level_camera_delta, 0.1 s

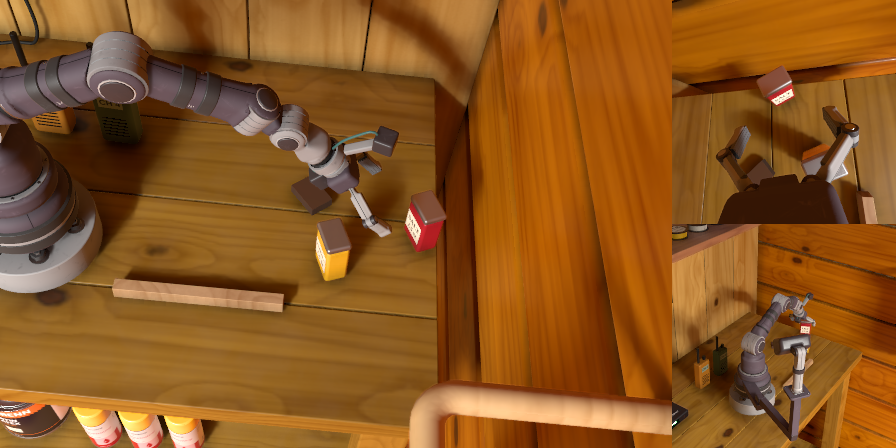R 113 744 567, 65 76 7, 10 1 -100, 88. Camera 1731, 6 82 58, 100 -7 0

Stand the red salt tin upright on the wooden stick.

R506502503500500497500
